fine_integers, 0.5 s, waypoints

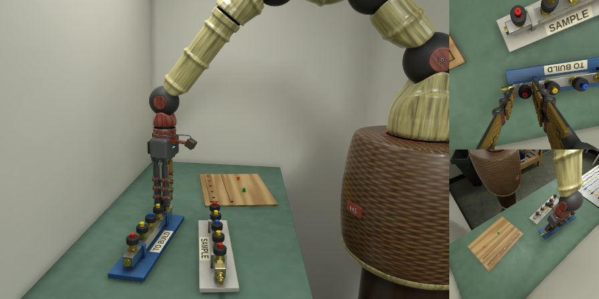R 649 -266 931, -1 0 -100, 51 86 0, 36. Base. Camera 771 769 1333, -27 -93 -24, -96 27 3
64886,-26610,93078,-8259,-30231,-26,3636,0,0,0

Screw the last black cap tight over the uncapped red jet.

64970,-26601,93035,-6720,-30658,-14,2038,-2,-23,-1
